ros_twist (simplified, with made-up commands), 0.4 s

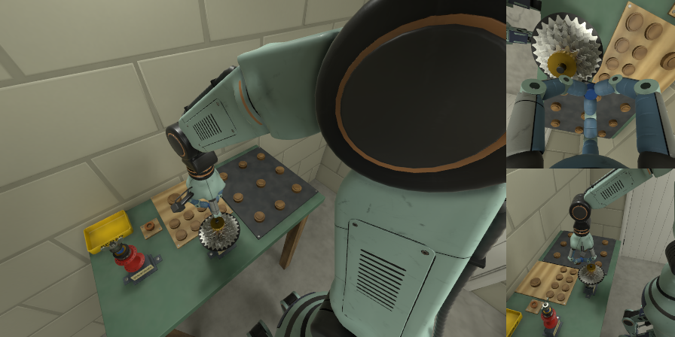R 367 81 167, 1 0 -100, 99 -10 1, 12, tips 0 -14 131, 12 7 132, -12 7 131. Base. Camera 39 163 645, 57 -40 -71, -58 -82 0

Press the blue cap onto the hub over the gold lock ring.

twist: {linear: {x: -0.103, y: 0.018, z: 0.005}, angular: {x: 0.00, y: 0.00, z: 0.00}}
gripper: {position: 0.000}
thumb: {thumb_x: 0.000, thumb_y: 0.000, thumb_z: 0.000}
index: {index_x: 0.000, index_y: 0.000, index_z: 0.000}
middle: {middle_x: 0.000, middle_y: 0.000, middle_z: 0.000}
cmd_vel: {linear: {x: 0.000, y: 0.000}, angular: {z: 0.000}}
